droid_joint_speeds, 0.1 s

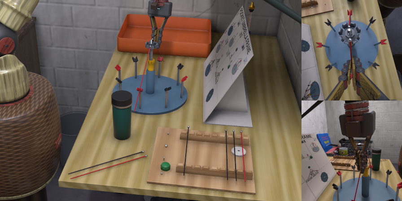R joints -50 42 13 67 -8 71 -26, 492 497 1056, -4 -25 -97, -98 18 0, 2. Torso joints 324. Camera 651 -1213 1831, -9 85 -52, 99 12 2

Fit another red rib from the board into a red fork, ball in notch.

[0.01, 0.04, 0.02, -0.01, -0.01, -0.05, 0.00, 1.00, 0.000]
